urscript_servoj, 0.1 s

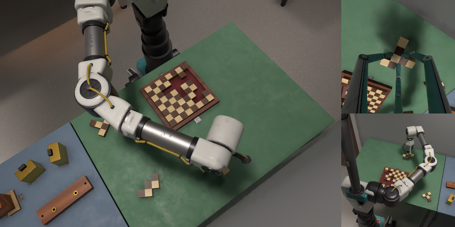R joints 94 34 -86 64 -94 91 -56, 688 -183 61, 0 0 -100, -5 -100 0, 31, tips 0 -24 200, 15 9 200, -20 13 200. Torso joints 260. Base. Camera 796 -373 961, -35 17 -92, 57 82 -7
servoj([1.6329, 0.5852, -1.4934, 1.1209, -1.6451, 1.5888, -0.9853])
rq_move(210)
set_thumb([0.000, -0.024, 0.200])
set_index([0.015, 0.009, 0.200])
set_middle([-0.020, 0.013, 0.200])
set_torso([0.260])
set_base([0.000, 0.000, 0.0000])

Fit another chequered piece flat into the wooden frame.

servoj([1.6489, 0.6401, -1.5189, 1.2597, -1.6224, 1.5846, -0.8956])
rq_move(232)
set_thumb([0.000, -0.014, 0.197])
set_index([0.009, 0.001, 0.197])
set_middle([-0.014, 0.006, 0.197])
set_torso([0.259])
set_base([0.000, 0.000, 0.0001])
